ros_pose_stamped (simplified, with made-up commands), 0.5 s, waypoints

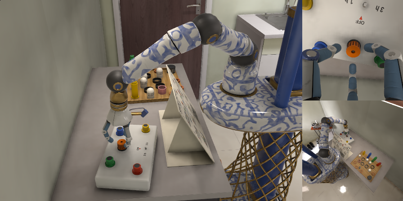R 577 220 902, 4 -6 -100, 46 89 -3, 56, tips 0 -36 147, 31 18 147, -31 18 147. Base. Camera 494 1039 1552, -4 -86 -51, -100 6 -3
pose: {position: {x: 0.5770, y: 0.2197, z: 0.9020}, orientation: {x: 0.238, y: 0.971, z: -0.023, w: 0.029}}
gripper: {position: 0.0558}
thumb: {thumb_x: 0.0000, thumb_y: -0.0360, thumb_z: 0.1465}
index: {index_x: 0.0314, index_y: 0.0179, index_z: 0.1468}
middle: {middle_x: -0.0307, middle_y: 0.0181, middle_z: 0.1466}
base: {forward: 0.0000, left: 0.0000, turn_left: 0.000}

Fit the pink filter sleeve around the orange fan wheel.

pose: {position: {x: 0.5633, y: 0.1551, z: 0.9825}, orientation: {x: 0.269, y: 0.963, z: -0.021, w: 0.026}}
gripper: {position: 0.0557}
thumb: {thumb_x: 0.0000, thumb_y: -0.0356, thumb_z: 0.1465}
index: {index_x: 0.0315, index_y: 0.0180, index_z: 0.1467}
middle: {middle_x: -0.0306, middle_y: 0.0178, middle_z: 0.1465}
base: {forward: 0.0001, left: -0.0001, turn_left: 0.000}
